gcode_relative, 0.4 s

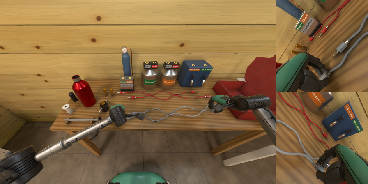R 455 -454 67, 1 -25 -97, 100 5 -1, 13, tips 15 34 124, 23 61 125, 6 61 125, -10 43 56, -22 42 51. L 429 114 17, 0 23 -97, -100 -6 -1, 13, tips 15 -33 124, 24 -61 125, 6 -61 125, -10 -41 59, -21 -40 53. Base. Head 0 38. Camera 130 0 524, 72 0 -69, 0 -100 0

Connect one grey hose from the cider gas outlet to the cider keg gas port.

T1 G91 G1 X0.0 Y0.0 Z0.0 A0.0 B0.0 C0.0 S0.0
T2 G91 G1 X-1.5 Y0.8 Z39.9 A0.0 B0.3 C0.1 S0.0
T2 M100 (thumb) -1.2 7.8 3.1
T2 M100 (index) 0.1 -3.2 1.2
T2 M100 (middle) 0.6 -3.7 2.0
T2 M100 (ring) 0.0 -0.2 -1.4
T2 M100 (little) -0.7 -2.0 -2.0
